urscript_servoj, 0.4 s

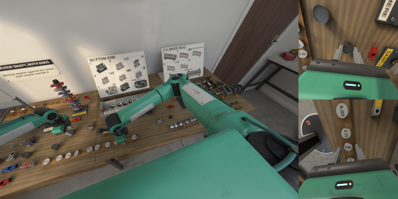R joints 74 10 -106 108 -111 78 14, 394 57 844, 0 1 -100, 100 -3 0, 45. L joints 72 59 -97 94 78 -68 -54, 568 385 830, 0 -1 -100, 100 -3 0, 34. Torso joints 692. Base. Camera 129 -23 1479, 62 -22 -76, -33 -94 0
servoj([1.2939, 0.1785, -1.8447, 1.8917, -1.9432, 1.3567, 0.2489]) # right
rq_move(151) # right
servoj([1.2562, 1.0259, -1.6910, 1.6459, 1.3690, -1.1927, -0.9341]) # left
rq_move(176) # left
set_torso([0.692])
set_base([0.000, 0.000, 0.0000])

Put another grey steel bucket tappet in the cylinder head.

servoj([1.2951, 0.1794, -1.8437, 1.8941, -1.9424, 1.3576, 0.2498]) # right
servoj([1.3309, 1.0482, -1.6996, 1.6932, 1.4048, -1.2475, -0.9227]) # left
rq_move(203) # left
set_torso([0.691])
set_base([0.000, 0.000, -0.0002])
